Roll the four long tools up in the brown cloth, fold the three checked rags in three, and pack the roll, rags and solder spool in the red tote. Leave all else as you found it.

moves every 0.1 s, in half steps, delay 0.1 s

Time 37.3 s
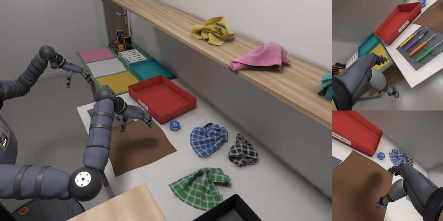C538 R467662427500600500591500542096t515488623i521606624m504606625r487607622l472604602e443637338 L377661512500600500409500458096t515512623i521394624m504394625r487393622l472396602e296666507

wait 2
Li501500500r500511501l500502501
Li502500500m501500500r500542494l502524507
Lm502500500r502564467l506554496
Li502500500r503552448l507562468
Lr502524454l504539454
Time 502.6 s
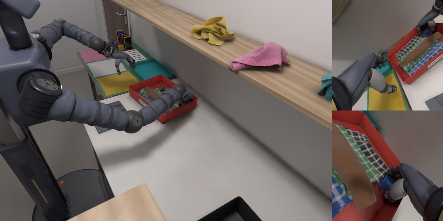C538 R525691503504599510539490592037t515521624i522572626m504573625r487567621l473569609e465644414 L442651537515599508413517454073t515497625i521409625m504409625r487409622l473409609e347601570

Rt500496500i500504500m500504500r500505500l500505500
Rt500490500i500511500m500509500r500513500l500515500
Ri500509500r500513500
Rt500494500r500511500
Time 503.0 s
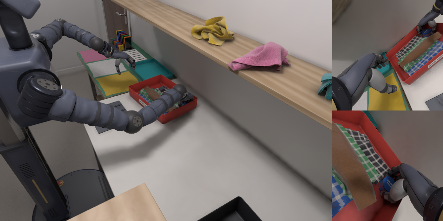C538 R525691503504599510539490592051t515514624i522580626m504580625r488576622l473580610e465644414 L442651537515599508413517454073t515497625i521409625m504409625r487409622l473409609e347601570

hold
R500498500
R500494500
R500490500
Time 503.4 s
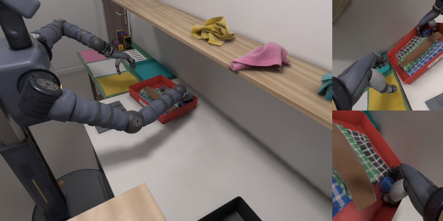C538 R525691503504599510539489592058t515510624i522583626m504583625r487584621l473586609e465644414 L442651537515599508413517454073t515497625i521409625m504409625r487409622l473409609e347601570

R500486500
R500482500
R500476500
R500472500
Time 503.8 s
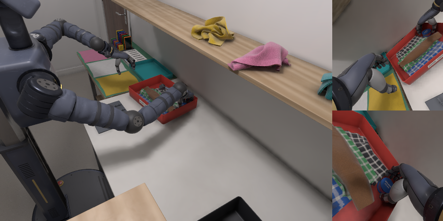C538 R525687503504599510539489592058t515510624i522583626m504583625r487584621l473586609e466644413 L442651537515599508413517454073t515497625i521409625m504409625r487409622l473409609e347601570

R500468500
R500466500
R500468500
R500468500
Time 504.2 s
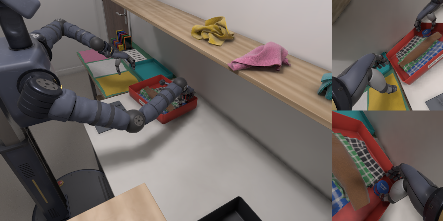C538 R525680503504599510539489592058t515510624i522583626m504583625r487584621l473586609e467642413 L442651537515599508413517454073t515497625i521409625m504409625r487409622l473409609e347601570

R500470498
R500472498
R498478500
R500484500
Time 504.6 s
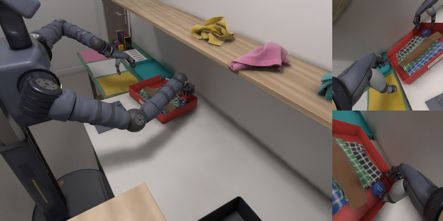C538 R525674503504599510539489592058t515510624i522583626m504583625r487584621l473586609e469641412 L442651537515599508413517454073t515497625i521409625m504409625r487409622l473409609e347601570

hold
R500498500
hold
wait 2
R496490491500502500500t500496500i499504500m500504500r500504500l500504500e505500485
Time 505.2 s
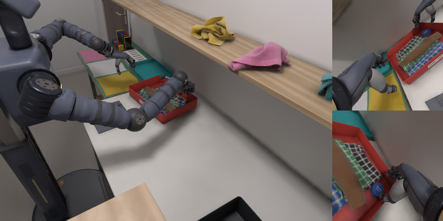C538 R525673503504599510539489592058t515510624i522583626m504583625r487584621l473586609e469640412 L442651537515599508413517454073t515497625i521409625m504409625r487409622l473409609e347601570

R492480481500506500500t500488500i499512500m500512500r500512500l500508498
R490470467502510500500t500480499i500516500m500520500r500517500l500513495
R486464458502514500500t500481498i500518498m500519500r500518500l500511495
R482466446502516500500
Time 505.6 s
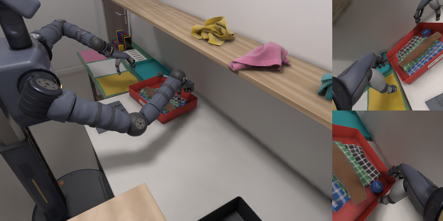C538 R523668497505599510544488589088t515495624i521597626m504599626r487598622l473594607e470641407 L442651537515599508413517454073t515497625i521409625m504409625r487409622l473409609e347601570

R476472437502516500500r500506500l499507497
R473476432502516498500t500499500l499506497
R473480430504514497500
R473484430504512499500
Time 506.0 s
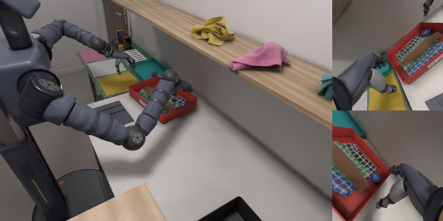C538 R518661484508599512554486583096t515488623i521606624m504606625r487607622l472603603e469646393 L442651537515599508413517454073t515497625i521409625m504409625r487409622l473409609e347601570

R471486430502512500500
R471486430502514498500
R471488430502514498500
R469492431502512500500
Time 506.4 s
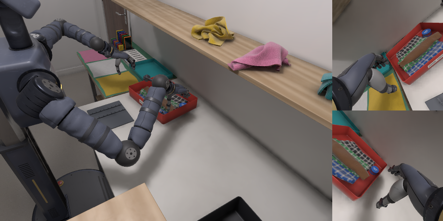C538 R512658468512598513562482576096t515488623i521606624m504606625r487607622l472604602e465651378 L442651537515599508413517454073t515497625i521409625m504409625r487409622l473409609e347601570

R469494433502510500500
R470494436502510500500
R472496440502510500500
R476498450500508498500
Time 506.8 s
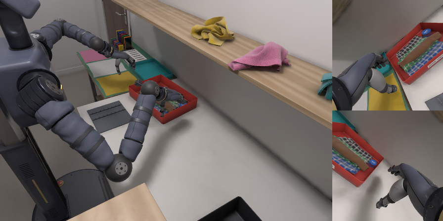C538 R505657453514598514568480570096t515488623i521606624m504606625r487607622l472604602e460652364 L442651537515599508413517454073t515497625i521409625m504409625r487409622l473409609e347601570

R480498459500506498500
R484500470500506500500
R490500479
R496500489500502500500
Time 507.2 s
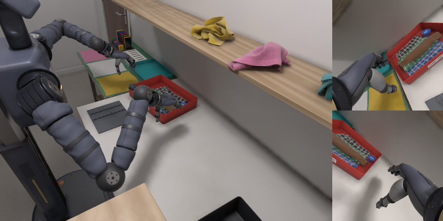C538 R501656445515598514572479567096t515488623i521606624m504606625r487607622l472604602e455652355 L442651537515599508413517454073t515497625i521409625m504409625r487409622l473409609e347601570

hold
hold
hold
hold
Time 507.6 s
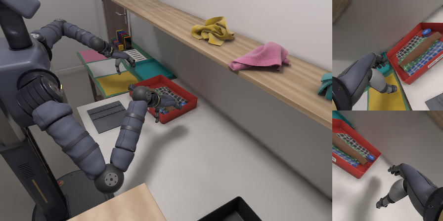C538 R501656444516598514572479566096t515488623i521606624m504606625r487607622l472604602e454652353 L442651537515599508413517454073t515497625i521409625m504409625r487409622l473409609e347601570

hold
hold
hold
hold
